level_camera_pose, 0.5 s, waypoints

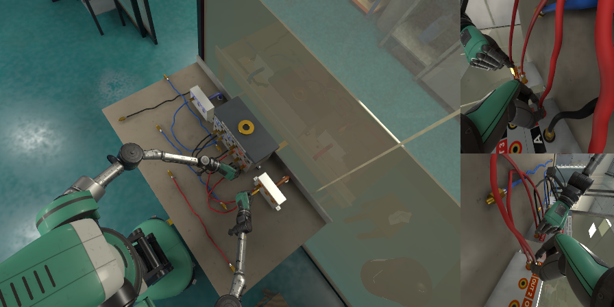R 216 1255 268, 66 60 46, -58 1 81, 0, tips 15 37 124, 16 57 125, 7 45 63, -10 43 56, -22 41 51. L 160 1297 416, 69 53 49, -57 -2 82, 0, tips 18 -38 123, 17 -59 125, 7 -45 63, -10 -43 56, -22 -42 51. Base. Camera 1354, 8 93 36, 100 -9 0
R554814317566560546442501581000t500500500i500500500m500500500r500500500l500500500 L540824354569553549443498582000t500500500i500500500m500500500r500500500l500500500 B500500500

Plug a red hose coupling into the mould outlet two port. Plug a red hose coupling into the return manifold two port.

Rt501514495i502486495 L539824352568553550442498581000t499490497i501512496r500501501
